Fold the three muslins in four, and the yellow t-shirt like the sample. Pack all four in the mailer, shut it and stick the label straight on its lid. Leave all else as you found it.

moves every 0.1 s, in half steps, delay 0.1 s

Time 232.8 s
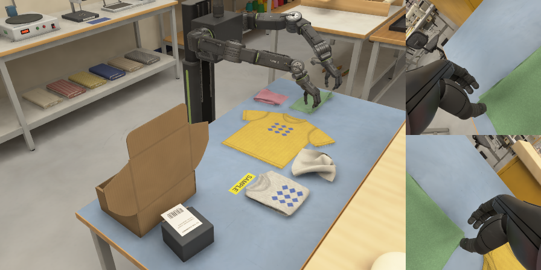C533 R624710631497600502586504449027t513519605i518559605m504558605r490559602l477561592e531649652 L661710674497600503431496572026t513480605i518441605m503441605r489441602l477439592e625648761

R497498503 L497498503
R494498505 L494498505 B502500500
R491498508 L493498510 B504500500
R490500510e496490498 L491498511e501492507 B506500500
R487500512 L487500512e503490509 B507499500
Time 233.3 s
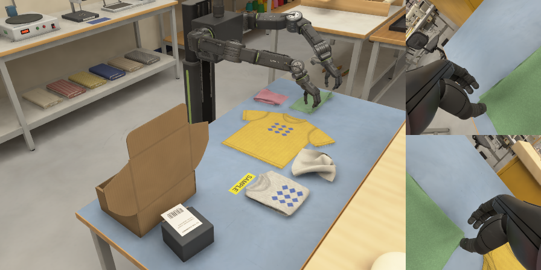C533 R623710631497600502586504449027t513519605i518559605m504558605r490559602l477561592e531648651 L661710674497600503431496572026t513480605i518441605m503441605r489441602l477439592e626648762

R482498516 L482498516 B509499500
R478498518 L480498519 B511500500
R478498521 L478498523 B512500500
R477500525 L477500525 B513499499
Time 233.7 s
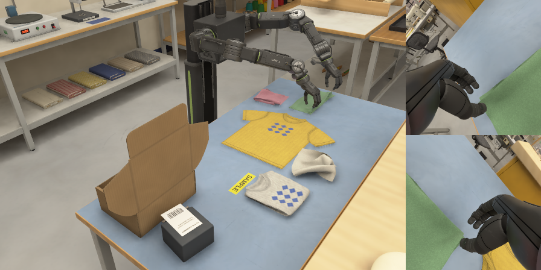C533 R624710631497600502586503449027t513519605i518559605m504558605r489559602l477561592e532645648 L661710674498600503431496572026t513480605i518441605m503441605r489441602l477439592e630646762

R475498526 L475498526 B514499499
R472498526 L472498526 B515499500
R471500527 L472498529 B516499500
R472498529 L472500529 B516499500
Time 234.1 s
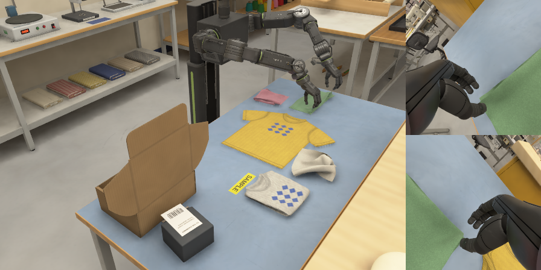C533 R624710631497600502586503448027t513519605i518559605m504558605r489559602l477561592e532643641 L661710674498600503431496572026t513480605i518441605m503441605r489441602l477439592e636643762

R472498529 L471500527e504486519 B516499500
R472498529 L472498529 B516499500
R471498527 L471498527 B515500500
R472498526e487492495 L474498527 B514500499
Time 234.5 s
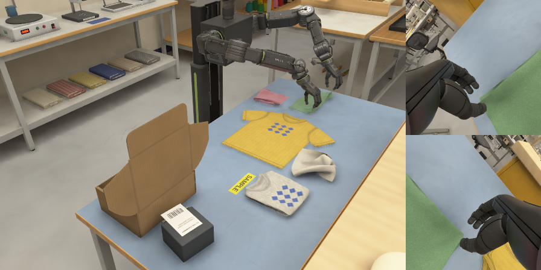C533 R624710631497600502586503448027t513519605i518559605m504558605r489559602l477561592e533641635 L661710674498600503431496572026t513480605i518441605m503441605r489441602l477439592e642641762

R475498526e489490497 L475498526500498500500 B514499499
R477500525e493492498 L477498522 B513499500
R480500519 L480500519 B511499500
R481498518 L481498518 B510500500
